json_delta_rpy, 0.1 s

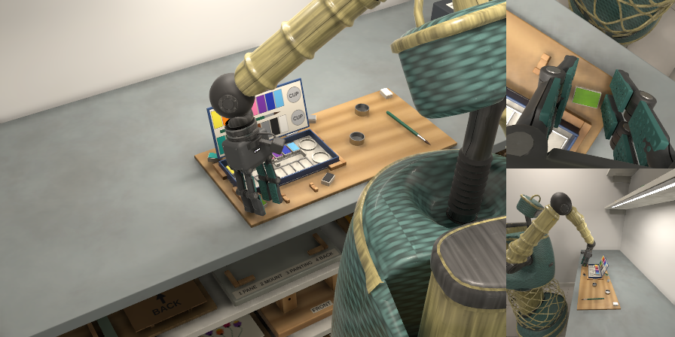R 458 188 800, -28 -19 -94, -53 85 -1, 38. Camera -638 466 1827, 75 -18 -64, -23 -97 -1

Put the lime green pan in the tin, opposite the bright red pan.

{"arm": {"position": {"x": 0.4, "y": -0.1, "z": -0.7}, "rotation": {"roll": 0.0, "pitch": 0.0, "yaw": 0.5}, "grip": 0.18}}
